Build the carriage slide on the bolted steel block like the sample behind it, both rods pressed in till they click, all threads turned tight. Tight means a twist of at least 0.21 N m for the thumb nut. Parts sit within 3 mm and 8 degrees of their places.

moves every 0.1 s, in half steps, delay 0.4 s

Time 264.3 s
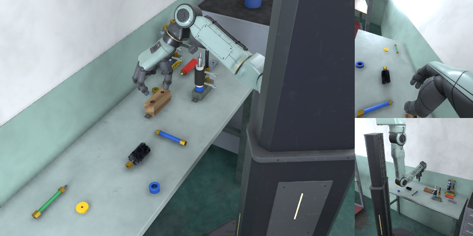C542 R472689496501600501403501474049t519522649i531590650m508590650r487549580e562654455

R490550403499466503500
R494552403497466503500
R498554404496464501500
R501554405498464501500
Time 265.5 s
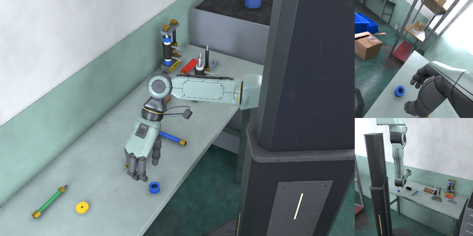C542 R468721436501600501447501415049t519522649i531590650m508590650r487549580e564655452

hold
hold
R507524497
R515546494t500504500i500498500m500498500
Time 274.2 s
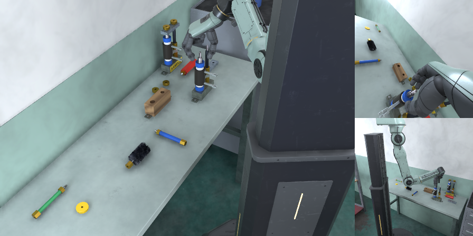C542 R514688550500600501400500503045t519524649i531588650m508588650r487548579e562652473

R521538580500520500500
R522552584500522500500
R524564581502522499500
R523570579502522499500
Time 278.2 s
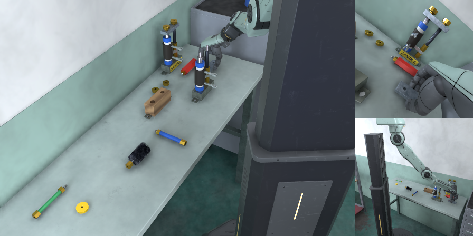C542 R527734601500600500417500555029t520529649i530577649m508577650r487548579e561632515

R500490500r500501497
R500470500
R500454500r500501497
R499438496
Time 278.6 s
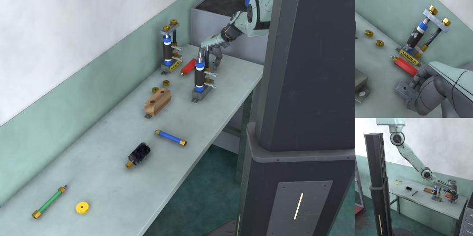C542 R527734601500600500417500555026t519531648i530576649m508576649r487549574e561632515

R500428494500498500500
R499422492m500489496r500501498
R497418486
R494414481
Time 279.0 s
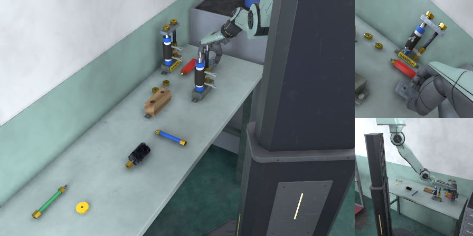C542 R527729601500600500417500555026t519531648i530576649m508576649r487550571e561636510

R493410472
R490406463
R487408451
R483412442498498501500
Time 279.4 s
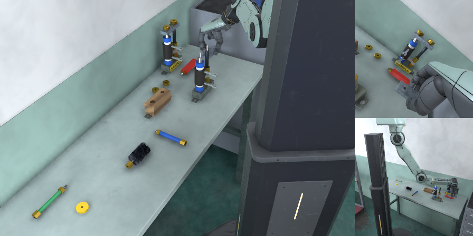C542 R526712599500600501416500555026t519531648i530576649m508577649r487551568e562641502

R481422430
R480430422
R478444412
R475460404498498501500
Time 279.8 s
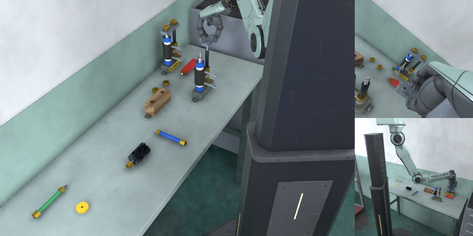C542 R525693591500600501416500555026t519531648i530576649m509577649r487551568e562646493

R475482411
R479502425
R486518449
R492528475
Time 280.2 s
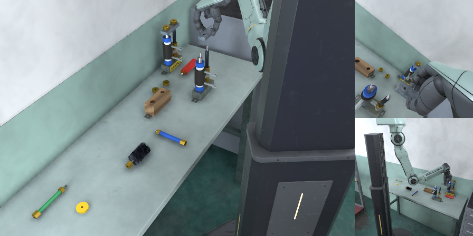C542 R520677574500600501416499554026t519531648i530576649m509577649r487551568e561650482

R496522491
R499510498
hold
hold
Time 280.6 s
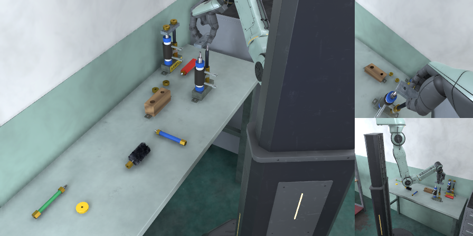C542 R516677558500600501416500554026t519531648i530576649m509577649r487551568e562653468

hold
R501506497
R501512497501500497500
R501514497
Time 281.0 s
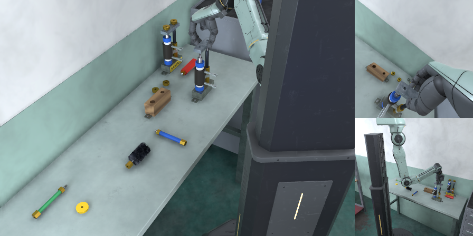C542 R516680557500600500416500554026t519531648i530576649m509577649r487551568e563653466

R499512498
hold
R500500500
hold
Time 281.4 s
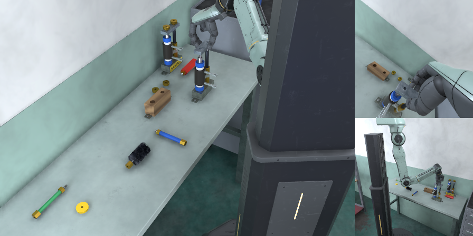C542 R516682557501600501416500554026t519531648i530576649m509577649r487551568e563654466

hold
R500508500
R502518499
R501518497
R499512498
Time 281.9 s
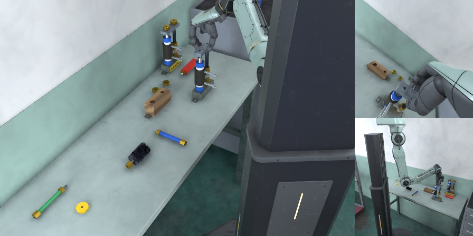C542 R516684557501600501416500554026t519531648i530576649m509577649r487551568e563654465

R500506500
hold
hold
R500502500t501512497i500494498m499494498
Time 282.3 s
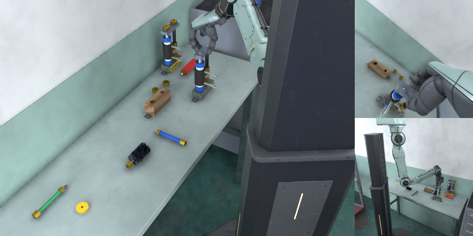C542 R516687556501600501416500554026t519531648i530576649m509577649r487551568e563654464

Rt500501500i500499500m500499500
Rt500499500i500501500m500501500
hold
Rt500500499i500501500m500501500
Rt500499500i500501500m500501500
Rt500496500i500506500m500506500r500500501
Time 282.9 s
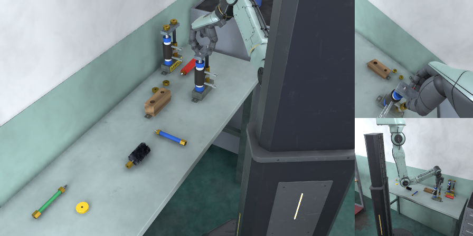C542 R516688557501600501416500554028t519529648i531577649m508577650r487551568e563654464

Rt500492500i500510500m500511500r500498506
Rt500495500m500509500r500499506
Rt500498500r500499507
Rt500501500r500499506
Rr500499505
R500486500r500500504
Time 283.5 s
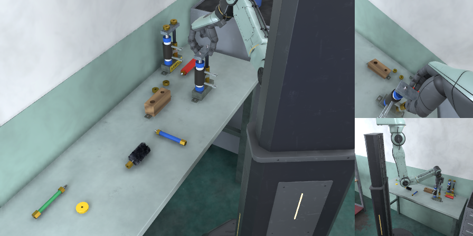C542 R516688557501600501416500554039t519525648i530583649m509584650r487550569e563654464

R500464500r500500502
R492452501500498500500t500503500i500498500m500498500
R477456501500494500500t501505500i500499500
R455474505500486500500t500500501i500500501m500499500
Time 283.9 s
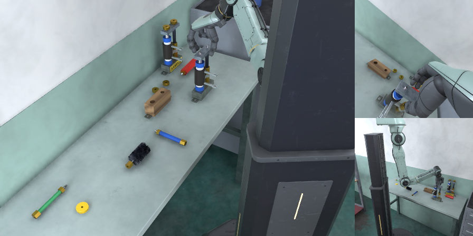C542 R516688557501600501416500554046t519523648i530588649m509589650r487548578e563654464

R430496508500480500500t500501500i500500501m500499500
R414518511498474501500t501510498i500494499m499494498r500500498
R409536508498472501500t500501500i500498500m500499500r499500500
R413550509501472502500r500500501
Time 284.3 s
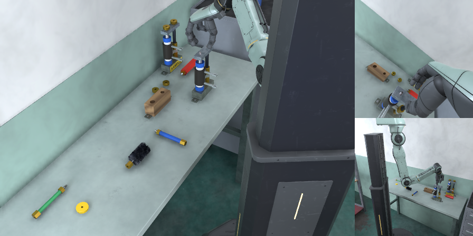C542 R514679557501600501415500552043t519525648i530587649m509587650r487548580e562653467

R419562508501472502500r500500501
R428572507499472503500i500501500
R434578507499472503500
R442580506501472502500
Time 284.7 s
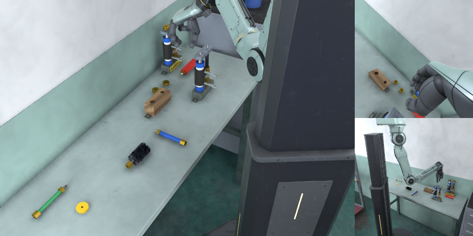C542 R496682558501600500407501535033t520531648i530584649m508583649r487548579e556651476

R450578505501474502500
R458576504501476504500
R467570504501478504500
R474564504501482502500
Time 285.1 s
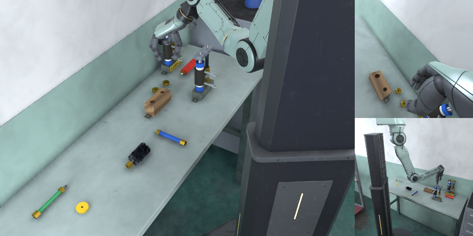C542 R482695560501600500401501517040t519527649i531586650m509586650r487548580e549648485

R479554502501486502500
R486542501503488501500
R492524501503492501500
R497510499
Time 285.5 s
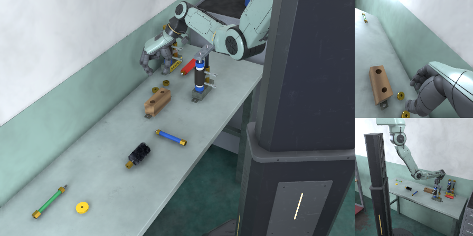C542 R471712561501600500400500498040t519527649i531586650m509586650r487548580e542642494

R500500500500500500500
hold
R500500500
hold
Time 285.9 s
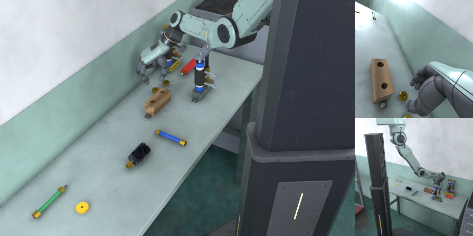C542 R467724561500600500401500486040t519527649i531586650m509586650r487548580e537637501

hold
hold
R502522493
R503544486t500502500i500498500m500499500
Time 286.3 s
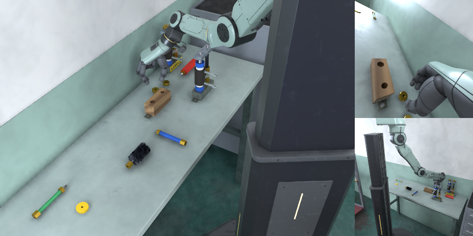C542 R466724561500600500401500486040t519527649i531586650m509586650r487548580e537637501

R504548488t500505500i500495500m500496500
R502536493t501507499i500497499m499498499r500500499
R499520498t500501500i500499500m499500500r501500500
Rt500499500i500499500m500501500r500500501
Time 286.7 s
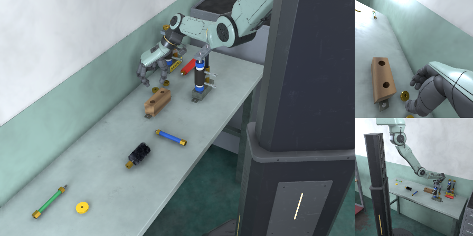C542 R467727560500600500401500486040t519527649i531586650m509586650r487548580e537637501

Rt500508498i500495499m500496499r500500499
Rt502518496i499490498m500491498r500500496
Rt500500501i500500501m500500501r499500500
R500502500i500502501r500500501
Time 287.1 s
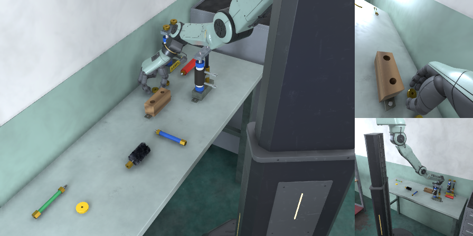C542 R467734559500600500401500486033t520531648i531583650m508584649r487548579e535635504

Rt500501500i500499500m500499500r500500501
Rt501513496i499493498m500493498r500500497
R500500500t502518495i499491498m500490497
Rt500499500i500501500m500501500r500500502
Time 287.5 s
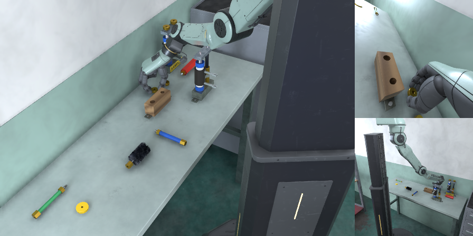C542 R467734559500600500401500486025t520536648i531579650m508581649r486548578e535635504

Rt500504499i500497499m500498499r500500501
R500496500t501511497i499494498m500495498r500501498
R502476499t501515496i499492498m500493498r500500496
R504456500
